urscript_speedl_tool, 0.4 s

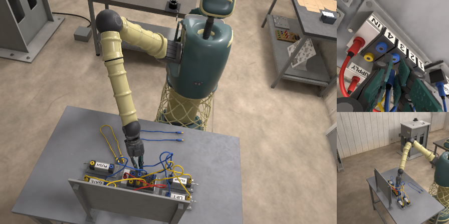R -22 1177 537, 18 87 -45, 93 0 37, 13. Base. Camera 1299, 9 79 61, 99 -11 0

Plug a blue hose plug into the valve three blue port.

speedl(in_tool([0.013, 0.000, 0.027, 0.00, 0.00, 0.00]), a=5)
rq_move(238)
set_base([0.000, 0.000, 0.000])
